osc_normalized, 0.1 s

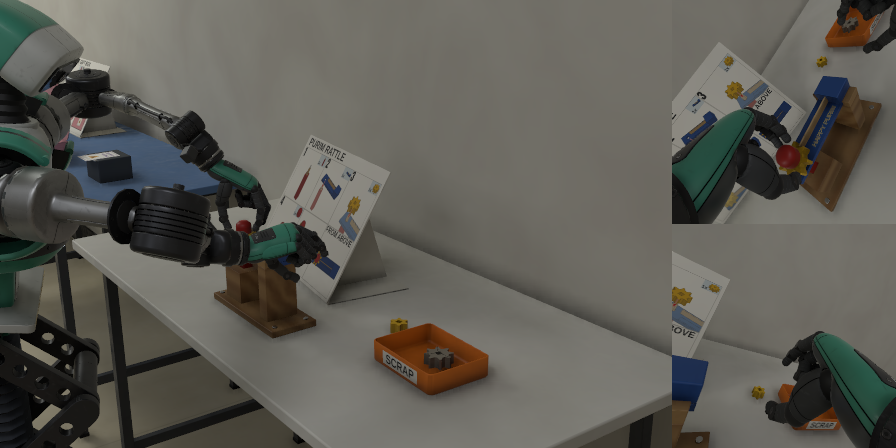R 549 -52 917, 64 22 -73, 76 -10 64, 35, tips 15 12 124, 15 81 125, 6 44 74, -10 40 66, -21 39 59. L 462 176 931, -1 0 -100, -98 22 1, 42, tips 15 -18 124, 23 -75 126, 6 -75 126, -10 -40 66, -21 -39 59. Base. Camera 235 -1553 1484, 23 92 -31, 97 -25 -2

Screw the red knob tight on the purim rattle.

[0.000, 0.000, 0.000, 0.000, 0.000, 0.000, 0.26, 0.000, 0.000, 0.000, 0.000, 0.000, 0.000, 0.000, 0.000, 0.000, 0.000, 0.000, 0.000, 0.000, 0.000, 0.000, 0.000, 0.002, 0.002, -0.008, -0.014, 0.325, 0.13, 0.000, 0.000, 0.000, 0.000, 0.000, 0.000, 0.000, 0.000, 0.000, 0.000, 0.000, 0.000, 0.000, 0.000, 0.000, 0.000, 0.000, 0.000]
